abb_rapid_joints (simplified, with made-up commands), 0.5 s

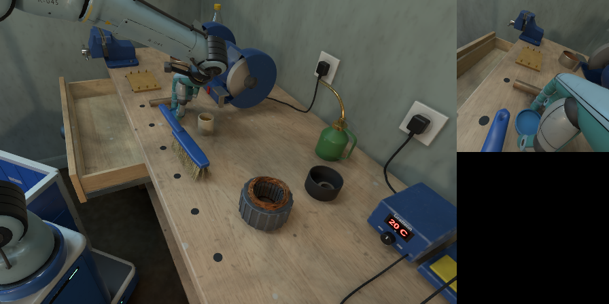R joints -50 3 20 95 42 71 -90, 468 478 910, -19 -13 -97, -60 80 1, 34, tips 18 19 148, 18 86 149, 8 54 75, -12 52 66, -26 50 60. Camera 815 -197 1378, -18 75 -64, 95 30 9
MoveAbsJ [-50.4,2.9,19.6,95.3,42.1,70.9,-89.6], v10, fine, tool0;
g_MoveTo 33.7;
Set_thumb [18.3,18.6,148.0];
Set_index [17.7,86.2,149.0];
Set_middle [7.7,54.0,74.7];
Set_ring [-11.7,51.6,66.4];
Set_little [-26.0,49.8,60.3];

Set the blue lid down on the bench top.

MoveAbsJ [-50.4,2.9,20.4,95.9,42.6,69.6,-90.7], v30, fine, tool0;
g_MoveTo 18.2;
Set_thumb [18.5,30.4,147.1];
Set_index [19.2,75.4,147.4];
Set_middle [7.7,53.6,74.9];
Set_ring [-11.8,51.9,66.1];
Set_little [-25.6,49.8,60.3];
